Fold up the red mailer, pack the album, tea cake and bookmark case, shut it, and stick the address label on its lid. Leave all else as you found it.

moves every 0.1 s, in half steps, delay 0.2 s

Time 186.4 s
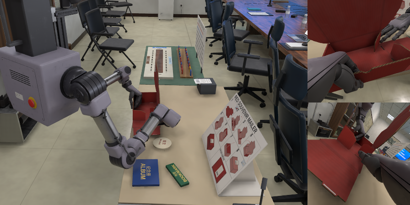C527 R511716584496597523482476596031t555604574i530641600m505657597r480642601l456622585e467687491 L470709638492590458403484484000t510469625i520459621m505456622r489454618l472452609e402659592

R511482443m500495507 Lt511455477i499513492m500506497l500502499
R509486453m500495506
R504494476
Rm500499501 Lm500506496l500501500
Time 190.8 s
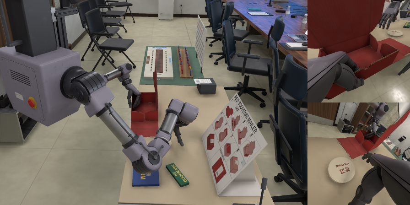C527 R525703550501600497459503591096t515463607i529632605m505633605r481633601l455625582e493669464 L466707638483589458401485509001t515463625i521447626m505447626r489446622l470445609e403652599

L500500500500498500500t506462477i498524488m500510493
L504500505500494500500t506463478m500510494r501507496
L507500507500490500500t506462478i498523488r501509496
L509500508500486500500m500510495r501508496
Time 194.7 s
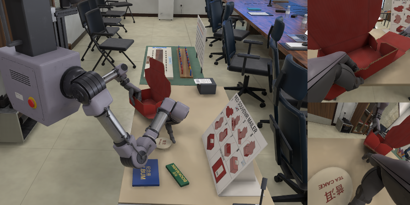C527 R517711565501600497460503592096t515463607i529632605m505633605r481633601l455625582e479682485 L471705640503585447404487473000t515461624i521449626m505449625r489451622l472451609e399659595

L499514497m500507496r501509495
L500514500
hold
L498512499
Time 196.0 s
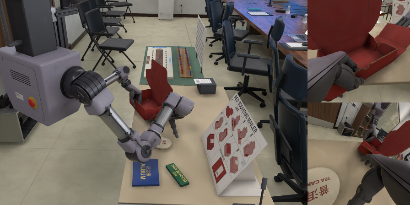C527 R521705571500600501454499589096t515473615i528622613m505622615r482623611l457617591e483679492 L472708640500589455405486472000t515462624i521449625m505450624r489452621l472451609e401661591

R486468525508500503500i499489507m500489506r501489506l502490507
R485470526507500504500i499489506m500489504r501489504l502491507
R484472528507500504500t500501500i499489503m500490501r501489503l502491506
R483472530508500505500t500503501i499489502m500490500r501490501l502492505
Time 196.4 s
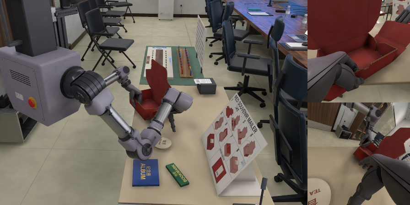C527 R518698576497600507454493589096t515483621i526609623m505608624r484609620l460605601e484678494 L472708640500589455405486472000t515462624i521449625m505450625r489452621l472451609e401661591

R483474530508500505500t500504502i499490500m500490500r501490500l501493503
R481476528507500504500t499506502m500490500r501490500l501494503
R479478532508500503500t499509503i500498498m500490500r501490500l501494502
R481480533508500503500t500510502i500497499m500490500r501490500l502492502
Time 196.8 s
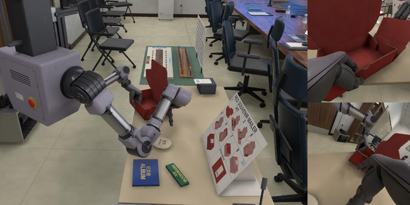C527 R515692582494599512454487588092t516486622i525592627m505594625r485595621l462595607e484678499 L472708640500589455405486472000t515462624i521449625m505450625r489452621l472451609e401661591

R481484533507500504500t500509501i499493500m500495500r500495500l502491502
R481486533507500504500t500510500i499490500m500496500r500495500l502492501
R479488536507500504500t500510500i500496500r500496500
R479490536508500503500t500510500i500496500
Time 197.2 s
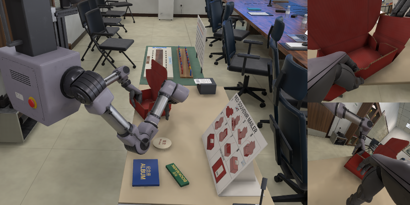C527 R511688590491598517455481587072t515498625i524587626m505582625r486585622l464585609e481678505 L472708640500589455405486472000t515462624i521449625m505450625r489452621l472451609e401661591

R479492536508500503500t500510500
R479494536505500503500t500509500i500494499m500498499
R478492541t501522497i499486498m500494499
R476490540498500499500t502532493i499482497m500491498
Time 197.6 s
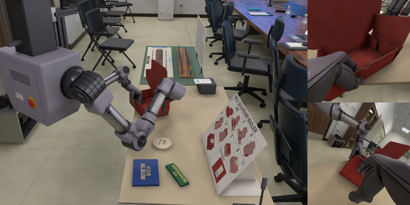C527 R507686597489597522455475586056t515510625i524581626m505580625r486582622l465581610e478678511 L472708640500589455405486472000t515462624i521449625m505450625r489452621l472451609e401661591

R479494536t500496500i500505501m500504501
R482500531497500498500
R485504526497500498500t499480503
R485506526497500498500m500505501
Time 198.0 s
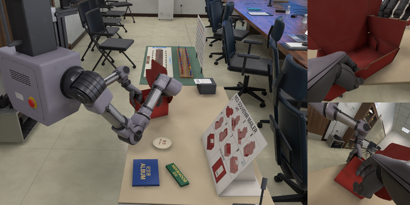C527 R502685606489597521455476586034t516526623i523573625m505576625r486581621l465581610e472677521 L472708640500589455405486472000t515462624i521449625m505450625r489452621l472451609e401661591

R485512523495500497500
R485514523m500505500
R486516522497500498500m500504500
R487516520497500498500i500503500
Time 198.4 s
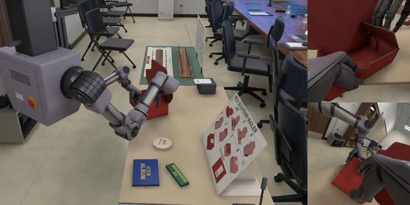C527 R500686611491598518455479587051t515513624i523579626m505580625r486581621l465581610e468675527 L472708640500589455405486472000t515462624i521449625m505450625r489452621l472451609e401661591

R487518520495498497500i500504500
R488522518i500504500
R489524517496500499500i500504500
R491524511494502498500
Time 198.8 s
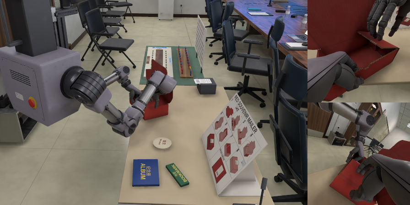C527 R498689615492598516454482587053t515513624i523579625m505582625r486581621l465581610e465674532 L472708640500589455405486472000t515462624i521449625m505450625r489452621l472451609e401661591

R492522509495500497500
R493524507i500499500 Li498521490m500506497
R497526505497500498500i500498500m500501501
R498526503495500497500
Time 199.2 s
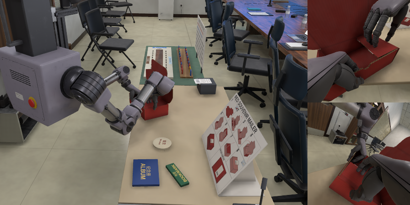C527 R496694618493599513454485588055t515513624i524583625m505582625r486581621l465581610e462673535 L472708640500589455405486472000t515462624i521449625m505450625r489452621l472451609e401661591

R497524501495500497500
R501524496m500499500
hold
R501508496498500499500m500498500
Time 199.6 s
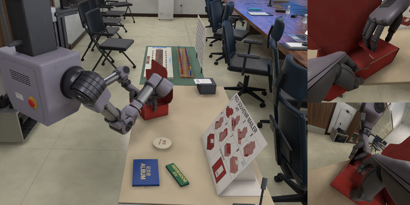C527 R496698619495599510454489588054t515513624i524581625m505583626r486581621l465581610e461673536 L472707640500589455405486472000t515462624i521449626m505450625r489452621l472451609e401661591

hold
hold
R501510498497500501500t500502500m500499500r500498500l500499500
R506518499496500499500t500505500r500495500l501496500
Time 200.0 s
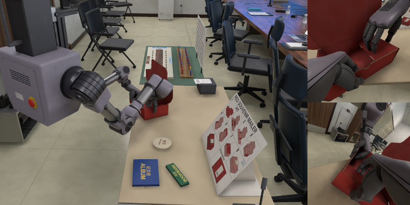C527 R496700618496599510454489588054t515513624i524581625m505583626r486581621l465581610e461673535 L472707640500589455405486472000t515462624i521449626m505450625r489452621l472451609e401661591

R507520497
R503520495497500498500t500504500r500495500l501496500
R502520494497500498500t500504500r500495500l501496500
R500518493497500498500t500504500r500501500l501496500
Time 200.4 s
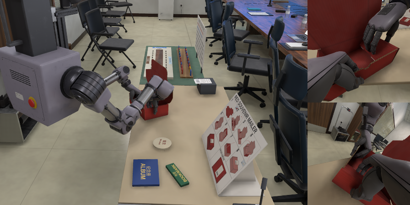C527 R497702618496600508454491588050t515517624i524581625m505582626r487577622l466577610e461673535 L472707640500589455405486472000t515462624i521449626m505450625r489452621l472451609e401661591

R501514491495500497500r500502500l501496500
R500512493t500503500l501496500
R502508494497500498500t500503500l501496500
R502508494496500499500t500504500l501495500
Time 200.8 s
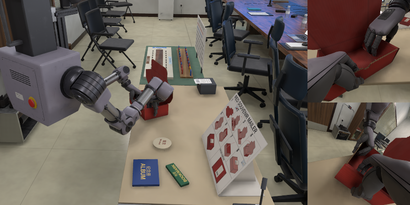C527 R498705617498600506453494588046t515521624i524581625m505582626r487577621l467572610e461673535 L472707640500589455405486472000t515462624i521449626m505450625r489452621l472451609e401661591

R503506492494500498500l501495500
R503504492t500503500l500498500
R500502493497500498500t500503500l500500499 Lt505462478i498521489
R500502493497500498500t500503500
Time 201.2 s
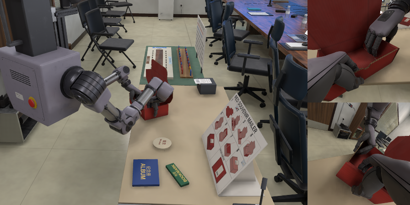C527 R498706616499600503453497588042t515525624i524581625m505582626r487577621l467568610e461673535 L472707640500589455405486472000t515462624i521449626m505450625r489452621l472451609e401661591

R500502493497500498500t500503500l500499500
R502502494497500498500t500503500l500500501
R501502496t500503500
Rt500503500
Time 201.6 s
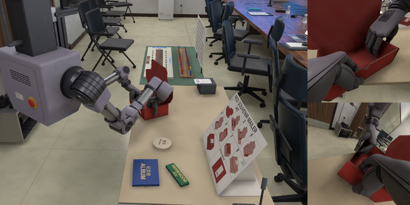C527 R499706615500600501453499588038t515528624i524581625m505582626r486578621l467570609e461673536 L472708640500589455405486472000t515462624i521449625m505450625r489452621l472451609e401661591

R502502494
R503504492t500502500l500499499
Rt500502500r500499500
Rr500499500l500499500
Rt499503500r500499500l500499500
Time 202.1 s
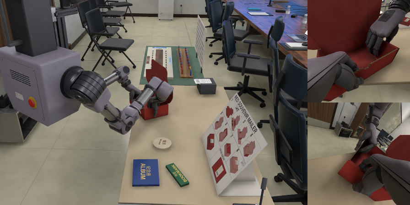C527 R499707615501600501453500588035t516532624i524582625m505582626r486578622l467570610e461673535 L472708640500589455405486472000t515461624i521449625m505450625r489452621l472451609e401661591

Rr500499500l500499500
Rt500503500r500499500
Rt500503500
hold
Rt501512495i499492499m500495499r500498500l499505500
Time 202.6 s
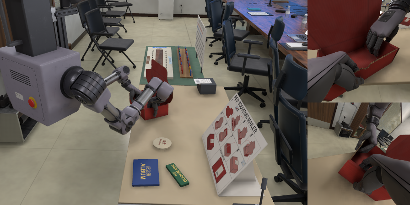C527 R499707614501600501453500588031t515536625i524582625m505582626r486578622l467571609e461673535 L472707640500589455405486472000t515461624i521449625m505450625r489452621l472451609e401661591

R499502497499502502500t503526488i499484498m500491498r500496499
R504500498499504502500t505536479i498477496m500488497r500494499
R507496500499506502500t505533481r500494499l500501500
R506496499499506502500t506532482i498480496m500490498l500498500
Rm500490498
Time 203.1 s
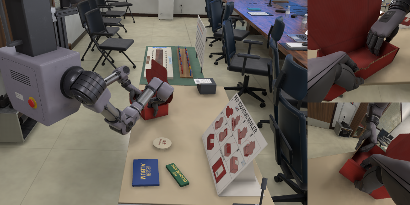C527 R500707614500600500454500589021t514541622i523577625m505577625r487576621l466575609e461673535 L472707640500589455405486472000t515461624i521449626m505450625r489452621l472451609e401661591

Rt507530483i499481495m500490498r500494499l500498500
Rt507530483i499482495m500491498l500498500
R499498502r500495500l500498500
Rt507526485i499486496m500494499l500498500
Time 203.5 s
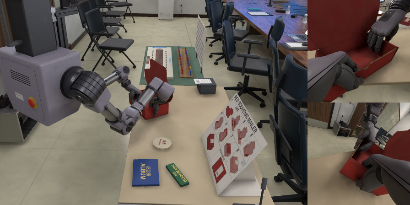C527 R501707613499600500456500590011t513546621i523571625m505572624r487573621l466574609e462673535 L472707640500589455405486472000t515461624i521449626m505450625r489452621l472451609e401661591

Rl500498500
Rt507527484r500496500l500498500
Rt507528484i499485496m500493498l500498500
Ri499485495r500496499l500498500
Rr500495499l500498500
Rt508528483l500498500
Rm500492497l500498500
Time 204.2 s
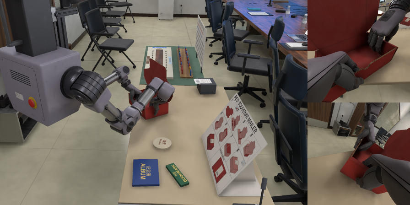C527 R501707613499600499456500590004t514549621i522567624m505569624r487569621l467570609e462673535 L471707640500589455405486472000t515462624i521449626m505450625r489453621l472451609e401661591

R498500496l500498500
R501504491
R503508488
R505510489t507528484i499483495m500491497r500494498l499498500
R505512492t507527484i499482494m500490496l499498500
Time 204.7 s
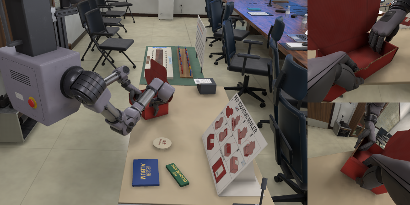C527 R501707613499600500456500590004t514550621i522568624m505569624r487569622l467570609e462673534 L471707640500589455405486472000t515461624i521449626m505450625r489452621l472451609e401661591

R504514491l499498500
R504514491r500494498l499498500
Rt507526485l499498500
Rl499498500
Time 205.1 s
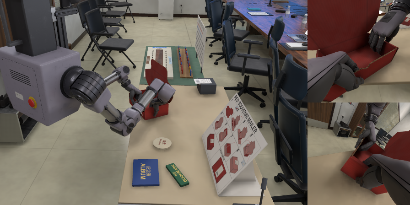C527 R501708612499600501455499589003t515551621i522569624m505569624r487570621l467570610e462674533 L472707640500589455405486472000t515461624i521449626m505450625r489453621l472451609e401661591

Rt506525485l499498500
Rl499498500
Rm500489496l499498499
Rt506525486l499498499
R505518489l498498500
R503520488t506524486i499482495l498498500
R503524485t506530481m500491498r500496499l500498500
R503526485
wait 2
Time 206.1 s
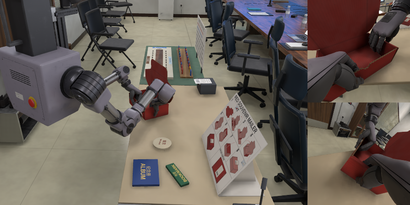C527 R501708612499600501455498589003t514551621i522569624m505570624r487570621l467571609e462674533 L472707640500589455405486472000t515461624i521449626m505450625r489453621l472451609e401661591

hold
R501528484
R502528479
R500530478
R500532478
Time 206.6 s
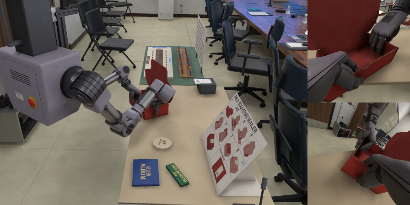C527 R501708612499600502455497589003t514552621i523570625m505571624r487571621l467571609e462675532 L472708640500589455405486472000t515461624i521449626m505450625r489453621l472451609e401661591

R500532478
hold
hold
R501534477r500495499l500497500
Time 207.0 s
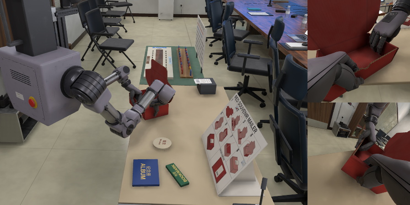C527 R501708612499600503455497589003t514553621i523571625m505571625r487572621l467572609e462675531 L472708640500589455405486472000t515462624i521449625m505450625r489453621l472451609e401661591

R499538476
R499540476
R499540476
hold
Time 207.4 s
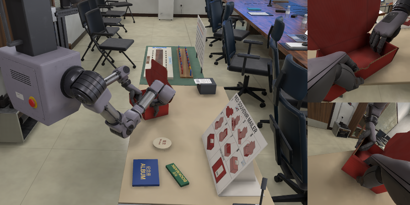C527 R501708612499600503455497589003t514554620i523571625m505572625r487572621l467573609e462675531 L472708640500589455405486472000t515462624i521449625m505450625r489453621l472451609e401661591

R499540476
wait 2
R499516490 L496504492t502479492i499511496m500503499r500503498
R498494503491500499500 L494490494t501500500i500501500m500501500r500501500
R497492505 L496456495t500501500i500500499m500500499r500500499l500499500
R499494504497500498500 L498418499i500500499m500500499r500499500
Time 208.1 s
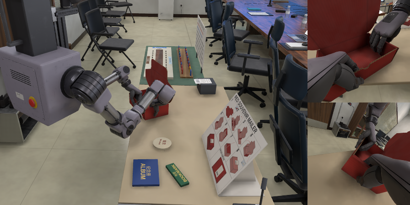C527 R501708612499600503455497589003t514554620i523571625m505572625r487573621l467573609e462675531 L472707640500589455405486472000t515461624i521448626m505449625r489452621l472451609e401661591

R508496496498498499500 L502394504t500500499i500499499m500499499l500498500
R515500484498494499500t507530480m500490497 L496400507501500498500m500498500r500498500l500498500
R518502476498492499500 L469430525503494495500t500504500i500496500m500494500r500495500l499495500
R519502472498490499500 L440462547507488490500t500507500i501491500m500490500r499492500l498490500
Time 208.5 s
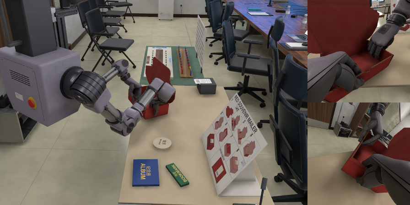C527 R501707612499600500454499589004t513552621i523570625m505571625r487572621l467571609e463674533 L471693639500589455405485472002t515464624i521446626m505448625r489451621l471450609e402660591

R522502467500486500500 L421482558510486488500t500510500i501488500m500488500r499488500l497488500
R527502458500482500500 L416486555510486488500t500510500i501488500m500488500r499486500l497486500
R536500452500480500500 L415486549512486489500t500508501i501491501m500491501l498490500
R538500449500478500500 L411484545515488488500t500503501i500495500r499491501l498492500
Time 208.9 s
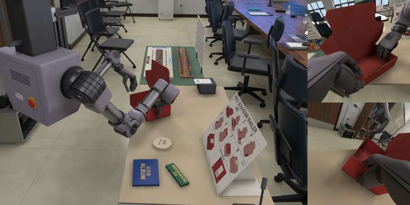C527 R505707606499600500447500585004t514552621i523570625m505571625r487571621l467570609e468674530 L461683648508591460407493465017t515470624i522438625m505439624r488443621l469441609e395663594

R536502452500478500500 L409482536518490490500l499496500
R535502454500478500500 L405480528520492492500t500499500
R536500452500478500500 L404478518521496490500
R535500454500478500500 L405474507523500491500
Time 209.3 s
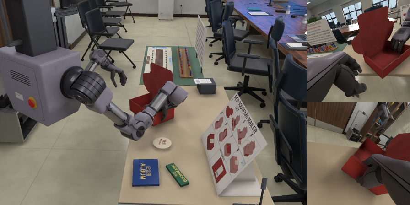C527 R513707596500600500435500576004t514552621i523570625m505571625r487571621l467570609e476674524 L443679657519594472410505457032t515477625i523430625m505430625r487430622l467429609e379671598

R530502458498482499500 L405472488525506495500
R525502466498484499500 L412474471527512496500
R519500474500488500500t507530480l499499500 L420478450527518496500
R514500483500490500500t508530479l499499500 L432486432523522498500
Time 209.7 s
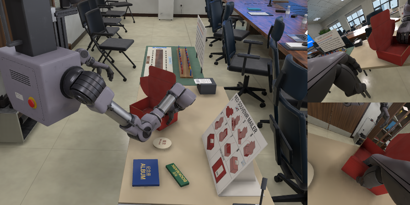C527 R520707586500600500424500565004t514552621i523571625m505571625r487571621l467570609e484672519 L423673660525596488411518458032t515477625i523430625m505430625r487429622l467429609e355677599

R507502490l499499500 L449500417517526499500
Rl499499500 L464510417514526500500
Rl499499500 L480510444507518500500
Rl499499500 L494506480
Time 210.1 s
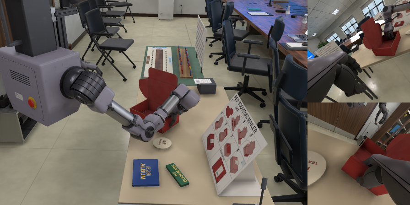C527 R523707582499600500420500560003t514553621i523571625m505571625r487571621l467570609e487670517 L409670647525597502406525475032t515477625i523430625m505430625r487429622l467429609e327676595

Rl499499500
Rl499499500
Rl499499500
Rl498499500
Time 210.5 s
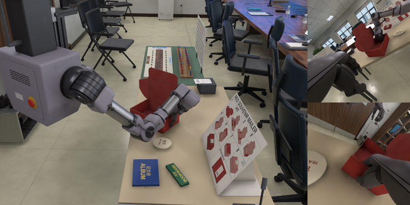C527 R523707582499600500420500560003t514553621i523571625m505571625r487571621l467570609e487670517 L407672640526597503405526484032t515477625i523430625m505430625r487429622l467429609e318675592

R500500500l498499500 L499502502
Rl498499500 L496502502
Rl498499500
Rl498499500
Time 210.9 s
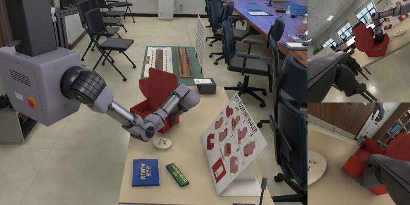C527 R523707582500600500420500560003t514553621i523571625m505571625r487571621l467570609e487670517 L407672640526597503405526484032t515477625i523430625m505430625r487429622l467429609e318675592

Rt506530479l498499500
Rl498499500
Rt503516491i499490497m500495498r500498500l499499500
Rt501500500i500499500m500499500r500499500
Rt500499500i500501500m500501500r500501500l500501500
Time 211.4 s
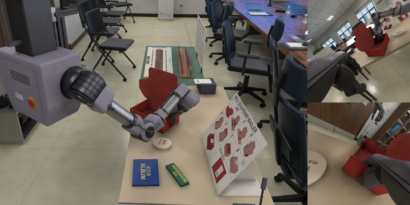C527 R523707582500600500420500560003t514553621i523571625m505571625r487571621l467570609e487670517 L406672640526597503405526484032t515477625i523430625m505430625r487429622l467429609e317674592

hold
Rt500500499i500501500m500501500r500502500l500502500
Ri500501500m500501500l500502500
Rt500495500i500505500m500505500r500505500l499505500
Rt500481502i501509500m500508500r499508500l498508500
Rt501472503i501511500m500510500r499511500l498510500
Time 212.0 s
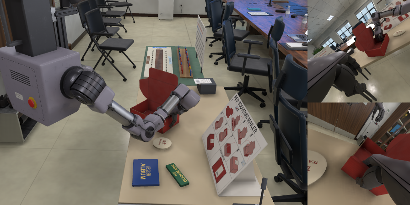C527 R523707582500600500420500560009t514550621i523573625m505573625r487573622l467572609e487670517 L406672640526597503405526484032t515477625i523430625m505430625r487429622l467429609e317674592

Rt501472502i501510500m500511500r499511500
Rt500479501i501510500m500511500r499511500l498509500
Rt500485500i501510500m500511500r499511500l498509499
Rt500487500i501510500m500511500r499511500l498509497
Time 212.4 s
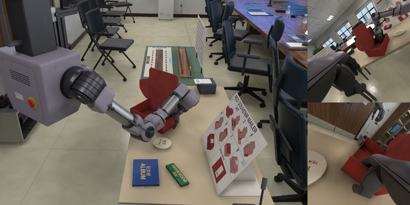C527 R523707582500600500420500560046t515524624i524585625m505584625r486584622l464583609e487670517 L406672640526597503405526484032t515477625i523430625m505430625r487429622l467429609e317674592

Rt500488500i501508500m500511500r499510500l498509496
Rt500488500i501510499m500511500r499510500
Rt500488500i501510497m500511498r499510499l498510495
Rt500489499i501510495m500510496r499511496l498511494
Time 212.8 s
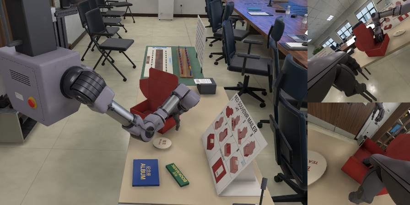C527 R523707582500600500420500560078t515506624i525598626m505599625r485598622l462592608e487670517 L406672640526597503405526484032t515477625i523430625m505430625r487429622l467429609e317674592

Rt500490499i501512494m500511495r499510495l497513492
Rt500490497i501513492m500511494r499508495l498511493
Rt501489496i502513491m500511493r499508494l498511492
Rt501489495i501512491m500511492r499508494l497512490
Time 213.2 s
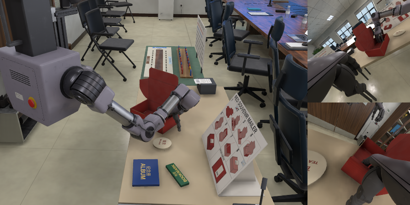C527 R523707582500600500420500560096t515491624i526608623m505612622r483612618l460602603e487670517 L406672640526597503405526484032t515477625i523430625m505430625r487429622l467429609e317674592

Rt500488495i501512490m500510491r499510492l497513488
Rt500490495i501509492m500508492r499512491
Ri501504495m500504495r499508494l499504495
R500478500t500497498i500500499m500501499r500503498
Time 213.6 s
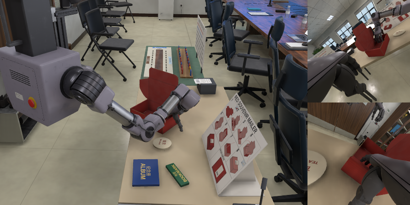C527 R523707582500600500420500560096t515477618i528625612m505626612r482623611l457617592e487670517 L406672640526597503405526484032t515477625i523430625m505430625r487429622l467429609e317674592

R500438500502502501500i500498501m500499501r500499501l500500499
R503408499506504502500i500498503m500498503r500497502l500501499
R503398499512506500500i500498503m500497503r500497502l500501500
R501416491506514502500i500497503m500497503r500497502l500500501
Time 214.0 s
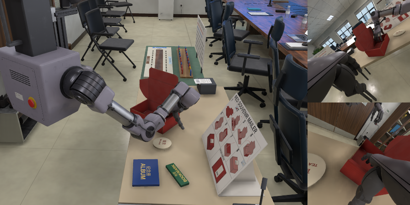C527 R523701582500600500420500560096t515471615i529628608m505630608r481630606l457619590e488670517 L406672640526597503405526484032t515477625i523430625m505430625r487429622l467429609e317674592

R499452483494522501500i500497502m500497502r500497502
R501478477484530502500i500497502m500497502r500497502l500498502
R502492475483532501500i500497502m500497502r500497503
R505494474483534501500i500497502m500497502
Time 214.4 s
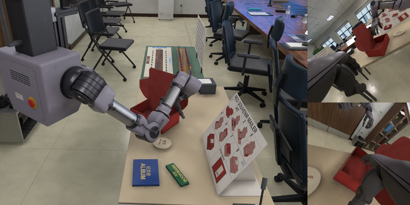C527 R523684581500600503426498568096t515471615i528625611m505626612r482626608l457618591e492668513 L406672640526597503405526484032t515477625i523430625m505430625r487429622l467429609e317674592

R503500473483532501500m500498502r500498502
R502502475486532500500i500499501
R502502475487532498500
R501502472487534498500
